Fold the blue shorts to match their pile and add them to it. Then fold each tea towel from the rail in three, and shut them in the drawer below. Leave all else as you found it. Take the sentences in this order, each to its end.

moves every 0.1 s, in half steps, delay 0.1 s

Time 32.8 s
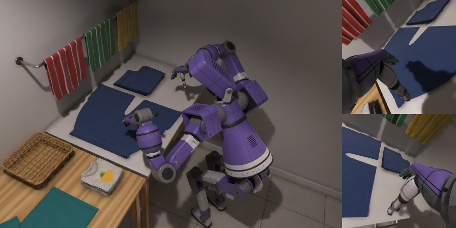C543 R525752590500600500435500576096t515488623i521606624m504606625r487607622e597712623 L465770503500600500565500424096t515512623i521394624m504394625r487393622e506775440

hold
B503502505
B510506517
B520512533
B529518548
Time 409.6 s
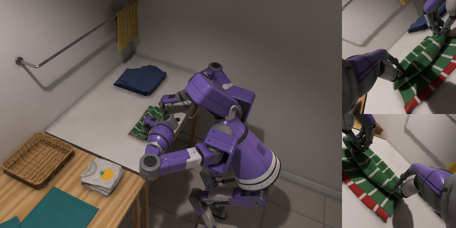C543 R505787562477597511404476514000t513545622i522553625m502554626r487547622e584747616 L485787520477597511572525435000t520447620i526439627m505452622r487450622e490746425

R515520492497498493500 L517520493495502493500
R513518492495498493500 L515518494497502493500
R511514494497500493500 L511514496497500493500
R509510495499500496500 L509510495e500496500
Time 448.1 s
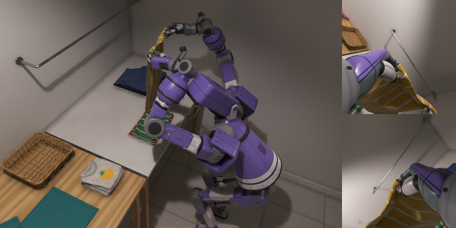C543 R504669585423511437439517577000t513551620i522555626m504555625r487549622e596722614 L491670535479510597596482522000t516450620i521441626m504445623r487448622e492719461

R526512464498498498500 L511512465501510496500e497504457
R526512464498498498500 L513510466499508496500e497504455
R526510464498498500500 L513510468498508498500e500502451
R526510464498498498500 L513512466498510500500e499508455
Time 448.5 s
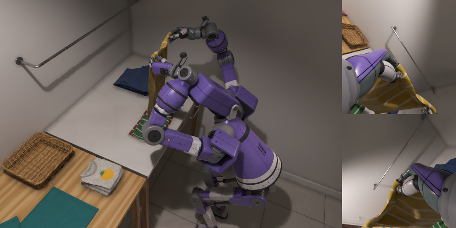C543 R510672577424510436439519577000t513551620i522555626m504555625r487549622e598724615 L494672527485510598597480516000t516450620i521441626m504445623r487448622e491720451

R524510463498498498500 L511512465498510498500
R524512461498498498500 L513512466500510498500
R524512461498498498500e498504502 L513510468500508498500e502512462
R526512464498498498500e490506500 L513510468498508498500e506506450
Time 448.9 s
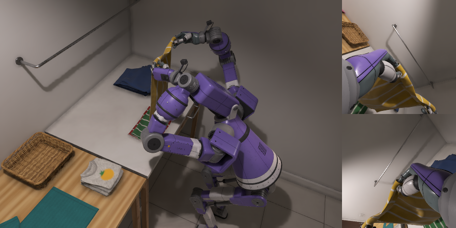C543 R515674569424510435438520576000t513551620i522555626m504555625r487549622e600724615 L497675520492510599597479510000t516450620i521441626m504445623r487448622e491723443

R524512463e492502501 L513510466498508498500e505510454
R524510463498498498500 L513510468500510498500e501516468
R522510465 L511512469500510498500e501520470
R521510467498500498500 L511512471498508498500e502516474
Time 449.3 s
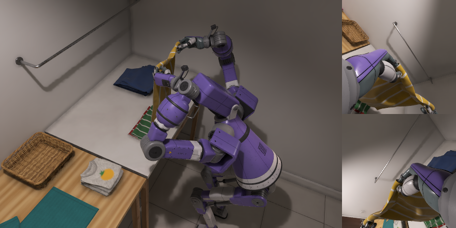C543 R520677562425511435438522575000t513551620i522555626m504555625r487549622e599723615 L500677513499510599597478504000t516450620i521441626m504445623r487448622e492726435

R519508471 L510508475498506498500
R516506476498498500500 L509506479500506498500
R513506484 L506504485
R508504489 L504504490500504500500
